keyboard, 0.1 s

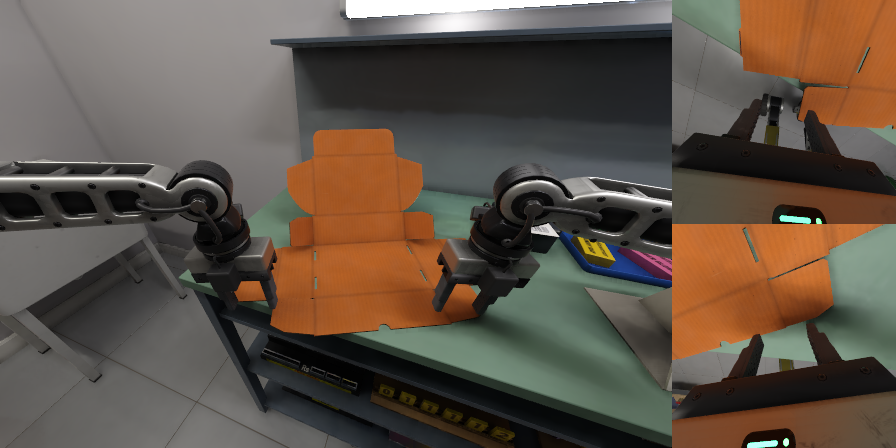R 210 329 238, -7 100 0, 100 7 -3, 61. L -145 328 243, 7 100 -1, 100 -7 -1, 61. Base. Head 0 34. Camera 1239, 0 57 82, 100 0 0

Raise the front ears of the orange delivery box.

R> d6 f3 w4 q1 L> d6 f3 s1 q1
